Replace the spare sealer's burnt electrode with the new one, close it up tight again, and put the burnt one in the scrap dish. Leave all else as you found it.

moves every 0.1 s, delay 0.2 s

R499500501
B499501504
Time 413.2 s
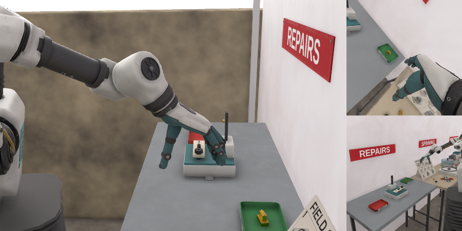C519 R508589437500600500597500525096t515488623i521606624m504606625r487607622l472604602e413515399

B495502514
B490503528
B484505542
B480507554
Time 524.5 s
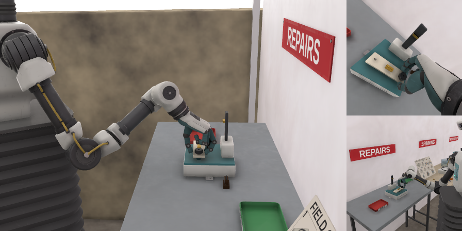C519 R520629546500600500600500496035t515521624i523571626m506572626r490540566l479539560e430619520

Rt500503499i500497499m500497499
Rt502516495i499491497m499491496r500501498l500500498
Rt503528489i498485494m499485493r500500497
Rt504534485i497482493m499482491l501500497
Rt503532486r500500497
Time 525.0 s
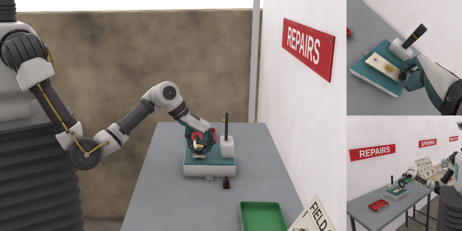C519 R520629546500600500600500496019t515529625i524563626m506564626r490540565l479539559e430619520

Rt503532486i497482493r500500497l501501498
R499499501500501499500l500500498
R500500501500511499500r500500497l500500498
R500500501500524500500
R500500501500533500500r500501497l500501498
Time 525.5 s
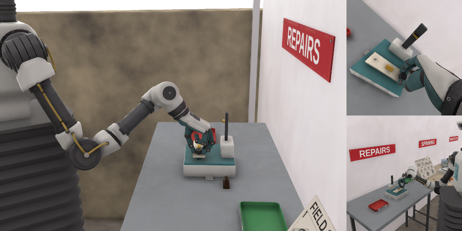C519 R520629546500600500600500496018t515530624i524562625m506563625r490540561l479540555e430620521

R499499500500536500500
R499499500500537500500t508533486i497484494m499482492r500501498l500501498
R499499499499537500500
R498499499499530500500t514532487i496486495r499501498l500501498
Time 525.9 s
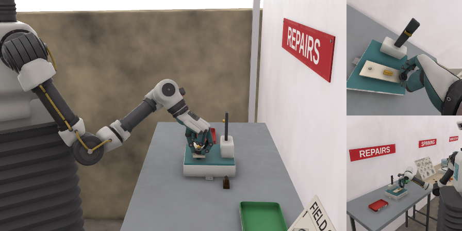C519 R520629547501600501592500461017t509530624i524560625m507564625r490541558l479541553e430620532

R498499499499521500500t517532486i496488495m498480491
R498499500500492500500t520532486r499501499
hold
Rt522533486r500502500
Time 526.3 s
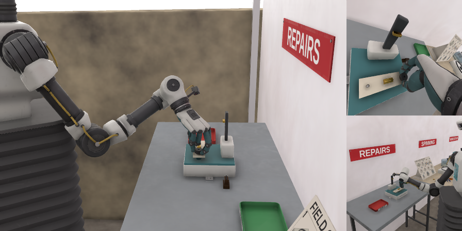C519 R520629547501600500570499429015t504531623i524557625m507565626r490542556l478542551e434617542

hold
Rt520533486i496485494
Rt512519494i498492497m499488495r500500499
Rt501502500i500499500m500499500r500499500
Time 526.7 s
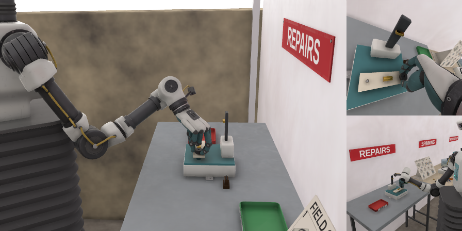C519 R520629547501600500579499438016t507531623i525559625m507565626r490543556l478542551e432618539

Rt500498500i500502500m500502500
Rt500496500i500504500m500504500
Rt503491500i500510500m500509500r500499502l500499501
R499500500t507491501i500512500l500499504
Rt507495501i499510500m500503500r500498506l501498506
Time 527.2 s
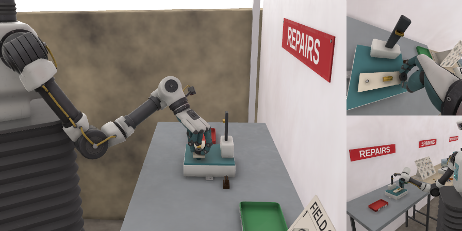C519 R520629547501600500579499438021t506528623i525561625m507567626r490542556l478542551e432618539

Rt505500500i499504500m500498499r500499504
R499496501t503502500i499500500l500500503
R499489501r500500502l500500502
R500481498500497500500i500499500r500500502
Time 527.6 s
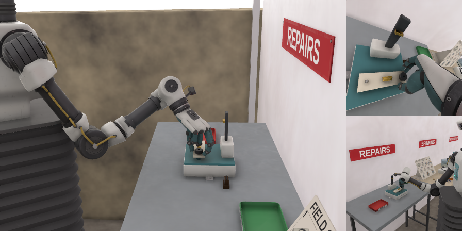C519 R520629547501600500579499438037t513521624i524573625m507573626r490540561l479540556e432618539

R503475493500490500500r500500502l501499502
R509481483500485500500r500500502
R516496473500482500500r500500502
R522512466500481501500r500500502l500500501
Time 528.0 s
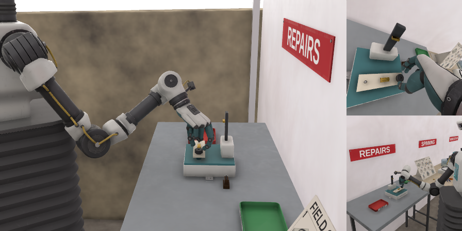C519 R521623546501600500581499442034t514522624i524572625m507571625r490540563l478539558e435617538

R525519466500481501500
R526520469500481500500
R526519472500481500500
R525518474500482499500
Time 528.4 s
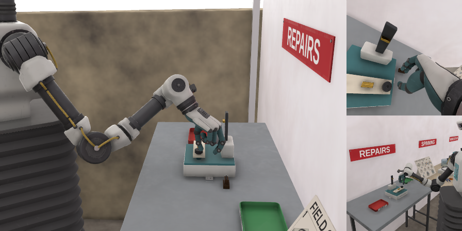C519 R528625534500600500593500463034t515522624i524572625m507571625r490540566l478539560e439615519

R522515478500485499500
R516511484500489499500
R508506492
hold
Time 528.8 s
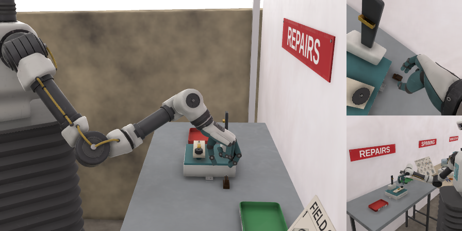C519 R538632524500600500599500486034t515522624i524572625m507571625r490540566l478539560e441609504

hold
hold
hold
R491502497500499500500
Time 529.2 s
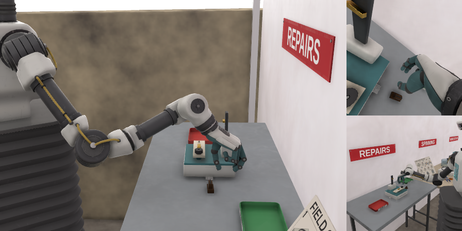C519 R540633522500600500600500491034t515522624i524572625m507571625r490540566l478539560e441608502

R482504493500498500500
R476506489500498500500
R476505490500498500500
R484503494
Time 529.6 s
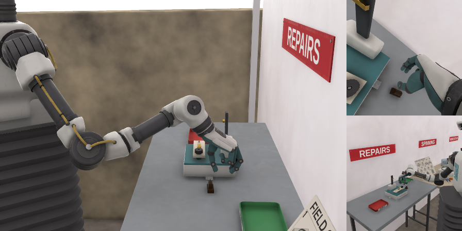C519 R536634520500600500600500492034t515522624i524572625m507571625r490540566l478539560e439608498

R492501498
hold
hold
hold
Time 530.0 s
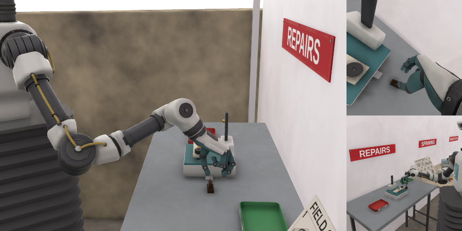C519 R531635518500600500600500494034t515522624i524572625m507571625r490540566l478539560e434607489

R491500497500499500500
R484500494500498500500
R485500494
hold
hold
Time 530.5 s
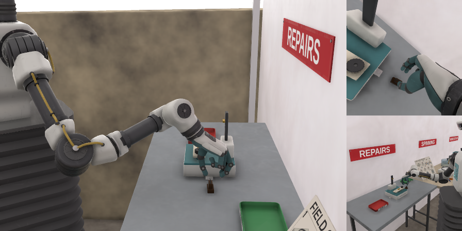C519 R528636517500600500600500495034t515522624i524572625m507571625r490540566l478539560e432606485

R500500501
hold
hold
R499505500t500504500i500496500m499495500
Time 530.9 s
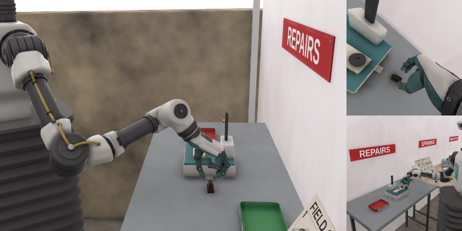C519 R526636516500600500600500495034t515522624i524572625m507571625r490540566l478539560e430604482

R499510500
R499514501t500504500i500496500
R500514501t500504500i500496500m500495500
R500514501t500504500i500496500
R500513500i500496500m500496500
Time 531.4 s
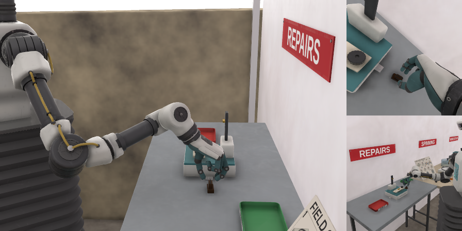C519 R526638516500600500600500495026t515526624i524568625m506567625r490540566l478539560e430605483

R499509501t500504500i500496500m500495500
Rt500504500i500496500
Ri500496500m500495500
Rt500504500i500495500m500496500
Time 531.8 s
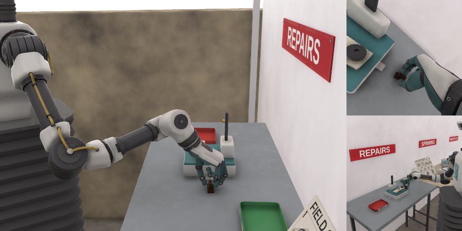C519 R526643516500600500600500495017t515530624i524563625m506562625r490540566l478539560e428608486

Rt500504500i500495500
Rt501500500i500498500m500499500
Rt501506498i499498499m500497498l501500499
Rt501513496i498496498m500494497r500500497l501500497
